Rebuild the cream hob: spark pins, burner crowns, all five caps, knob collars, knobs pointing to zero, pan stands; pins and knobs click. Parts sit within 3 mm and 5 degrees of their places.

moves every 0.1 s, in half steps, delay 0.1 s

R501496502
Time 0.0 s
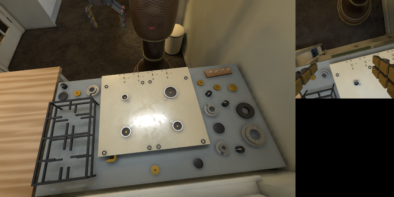C565 R450607400500600500599500489132e487476475

B501500501
B505500503
R501498502 B510500506
B516501509
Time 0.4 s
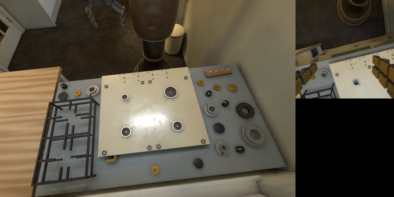C565 R450607399500600500599500489132e487476474

B520501512
B525501514
B529501517
B533502519
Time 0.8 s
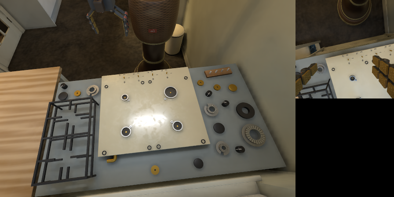C565 R454607387500600500600500493132e488476466

B536502521
B539502523
B541502524
B543502525
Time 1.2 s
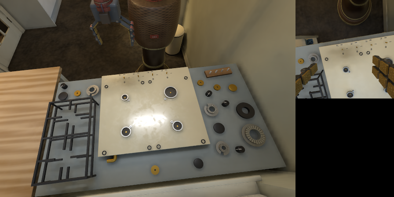C565 R462607370500600500600500499132e490476450

B543502525
B543502525
B543502525
B542502524
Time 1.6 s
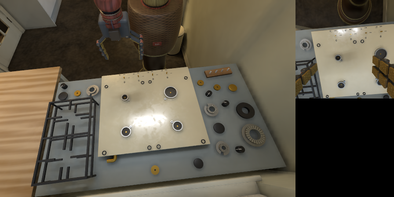C565 R472607349500600500600500506132e495476432

B539502523
B536502521
B533502520
B530502518
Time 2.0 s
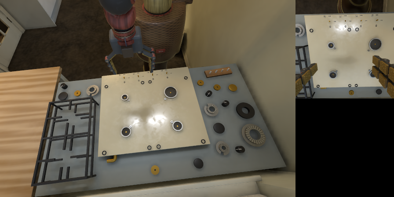C565 R482607331500600500599500513132e500476415

B526501515
B521501512
B516500509
B511500507
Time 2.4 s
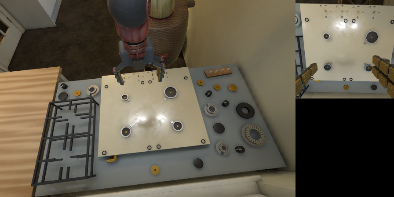C565 R490607320500600500599500517132e504475405

B506500504
hold
hold
hold
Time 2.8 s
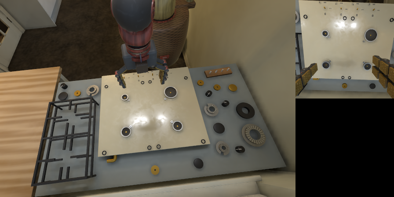C565 R491607318500600500598500518132e505475402

hold
hold
R500502502
R501512504e499518494
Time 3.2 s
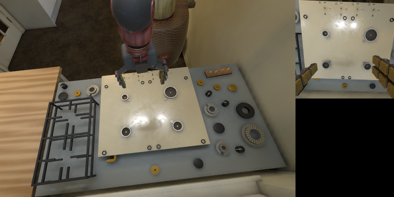C565 R491607318500600500598500518132e505476401

R501528504e499534494
R501542504e499548492
R500550502e498550488
R500548502e498548490
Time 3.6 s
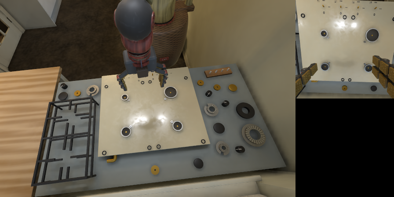C565 R491614318500600500598500518132e505481401

R500542502e499546492
R500538502e499544494
R499538504e499544494
R499536504e499544494
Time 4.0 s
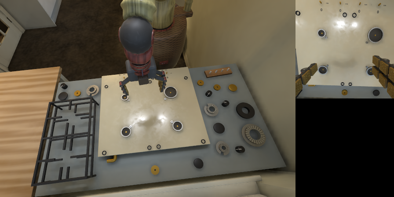C565 R491624318500600500598500518132e505490400

R500538502e499544494
R500536502e501544494
R500538502e501544494
R500534502e499542496
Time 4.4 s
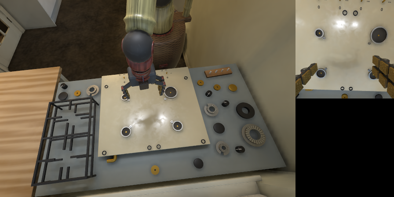C565 R491632318500600500598500518132e505499400

R501524504e502540500
R500508502
R500498502
hold
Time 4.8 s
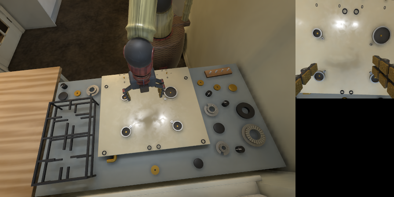C565 R491637318500600500598500518132e505506401

hold
hold
R514502512500500500460
R532506523500502500460
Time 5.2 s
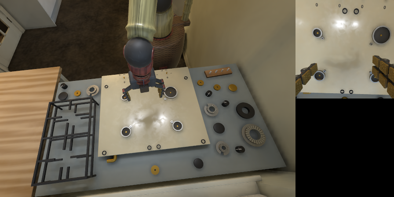C565 R491637318500600500598500518132e505505401

R558512539500508500460
R575516548500516500500
R589520555500522500500
R594522559500528498460
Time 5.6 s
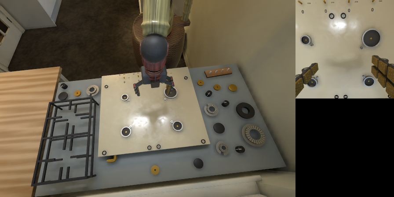C565 R504640326499600500600501510126e509504405

R594522559500530498460
R594522559500530498460
R594522559502530498460
R594522559502530498460
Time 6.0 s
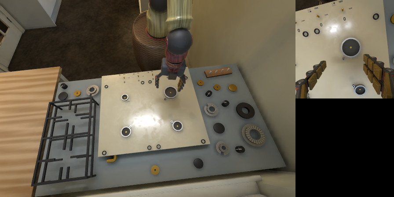C565 R523645338499600500599501489092e515503411

R592522559500530498460
R592522559499530496460
R592522561499530496460
R594522559502530498462
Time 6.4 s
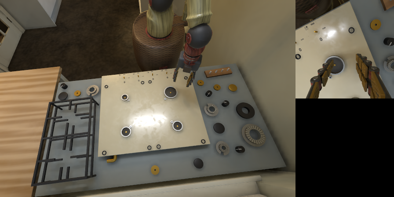C565 R543650349499600499595501467055e521503415

R594522559502530498500
R594524559501532496500
R592522559499532496500
R592522559502530498500
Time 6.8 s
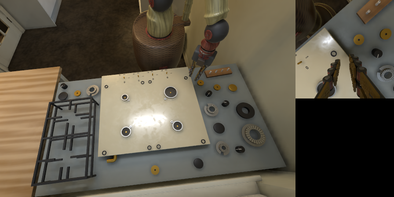C565 R560655360499600500587501450024e528504417

R592522559502530498500
R591526557501530496500
R587526554501526496500
R580526551502520498500
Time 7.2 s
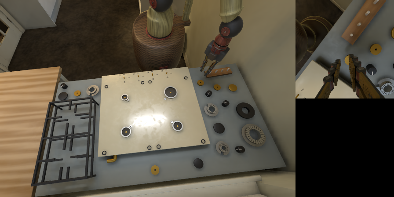C565 R579660371499600499574501433022e538507417

R564522539500512498500
R543518527
R521508515501502496500
hold
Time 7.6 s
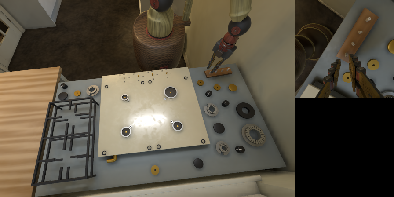C565 R593666380499600499567500426022e547510417

hold
hold
hold
hold
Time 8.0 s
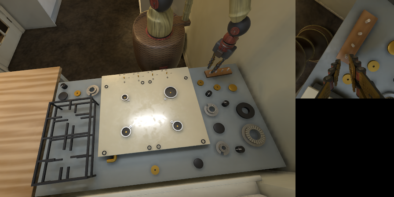C565 R593666380500600500567500426022e547510417

hold
R496494503
hold
hold
hold
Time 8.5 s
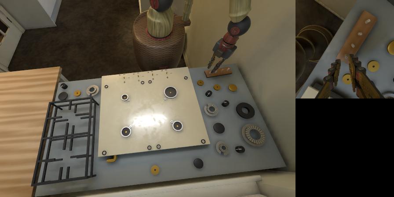C565 R593665380500600500567500426022e547510417

R500508498
R502520498
R502530498
R502530500500500500478
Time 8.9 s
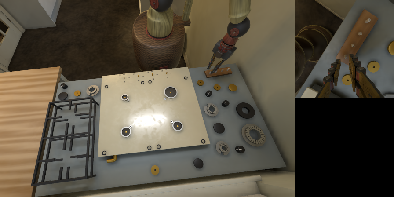C565 R593667380500600500567500426022e548511415

R498526500
R498520500
hold
hold
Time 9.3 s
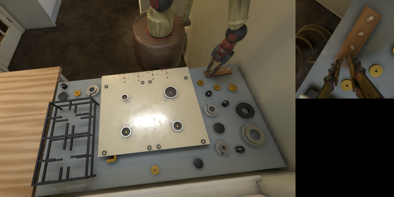C565 R594674379500600500567500426018e552515412

R498496502
hold
hold
hold
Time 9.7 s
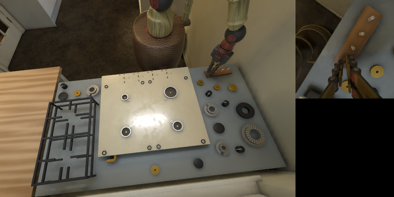C565 R594674379500600500567500426006e552515412

R498482500
R493468497
R475454486500498500500
R450450472500492500500
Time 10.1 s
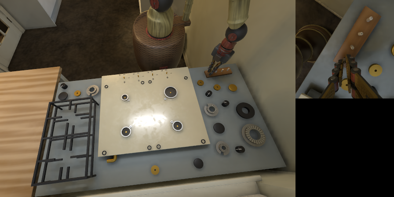C565 R594673379500600500567500426006e550514414

R429452454500482500500
R413462444500472502500
R406470440498466502500
R406474438498464502500
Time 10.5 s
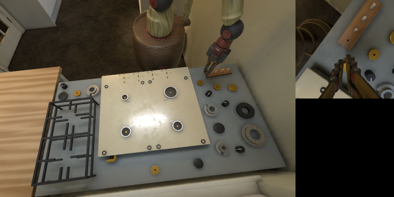C565 R583664372501600500573500432006e540508414

R404476440498462502500
R402480440498462502500
R402484438498462502500
R402488438498462502500
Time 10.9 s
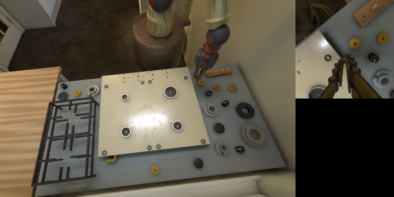C565 R564659360501600501588499453006e530506413

R401492436499462504500
R402494438499464504500
R401494436498464502500
R402496438498464502500
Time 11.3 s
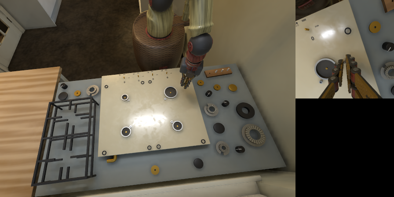C565 R542657345501600501598499480006e523506407

R404502440498468502500
R413506446498474502500
R436514461498484502500
R461518476
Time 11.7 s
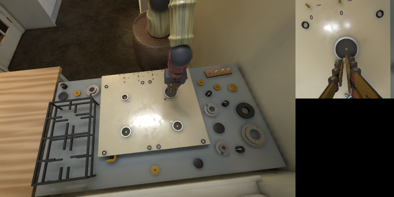C565 R524657333501600501600499502006e517508400

R482514491498498502500
hold
hold
R500498502
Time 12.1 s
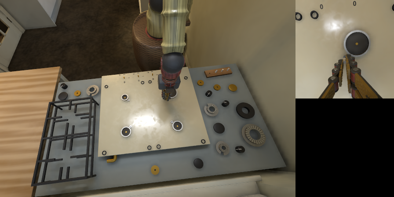C565 R518660329500600500600500505006e515510396

hold
R500504500
R500510500
R500510500
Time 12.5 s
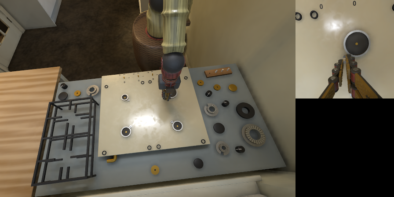C565 R519660329500600500600500505006e515511396

R498506500
R498504502
R499506504
R499508504
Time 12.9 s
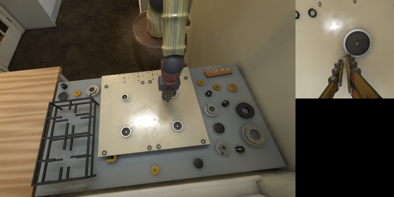C565 R519663329500600500600500505006e515512394

R498510502
R498512502
R498514502
hold
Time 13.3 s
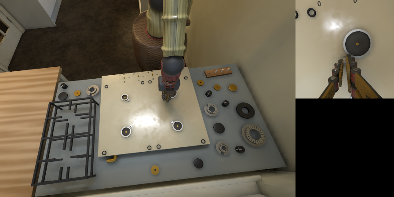C565 R519664329500600500600500505006e515513393

hold
R498504502
R498500502
R498498502
R498496502
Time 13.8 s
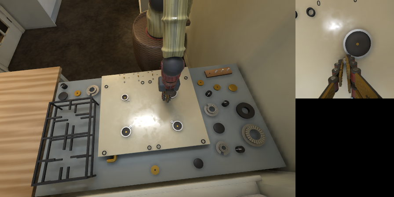C565 R519664329500600500600500505006e515513393

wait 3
R498494502
hold
hold
R498494502500500500514
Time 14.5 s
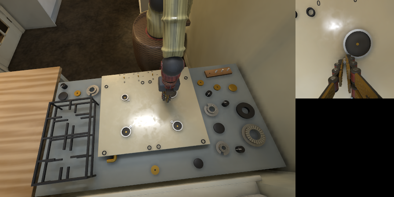C565 R519664329500600500600500505006e515513393

hold
hold
hold
hold
R498498502
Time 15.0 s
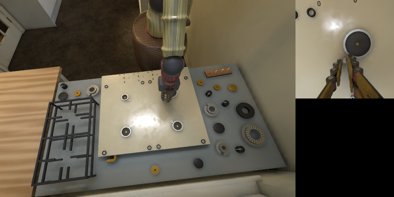C565 R519664329500600500600500505017e515512394

hold
hold
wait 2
R498480502
R501462504
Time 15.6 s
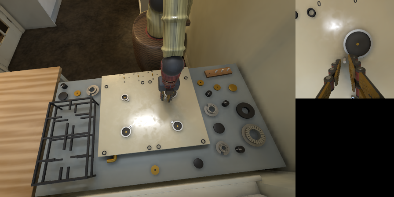C565 R519664329500600500600500505020e515512393

R514442512500502500500
R533440525500506500500
R562458538500514500500
R584488552502522500500
